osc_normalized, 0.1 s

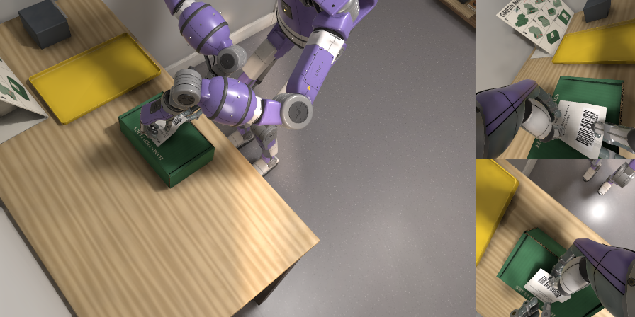R 511 91 110, 95 3 -31, -30 -12 -95, 0, tips 16 43 123, 20 52 125, 7 51 125, -13 47 121. L 585 109 116, -14 11 -98, -76 62 18, 16, tips 15 -31 125, 21 -62 125, 4 -63 125, -12 -63 122. Base. Camera 954 707 1201, -39 -32 -87, -78 61 13

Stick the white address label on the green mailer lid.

[0.009, 0.000, 0.000, 0.000, 0.000, 0.000, 1.00, 0.000, 0.000, 0.000, 0.000, 0.000, 0.000, 0.000, 0.000, 0.000, 0.000, 0.000, 0.000, 0.000, -0.004, -0.042, 0.000, 0.000, 0.000, 0.67, 0.000, 0.000, 0.000, 0.000, 0.000, 0.000, 0.000, 0.000, 0.000, 0.000, 0.000, 0.000, 0.000, 0.000, 0.000]
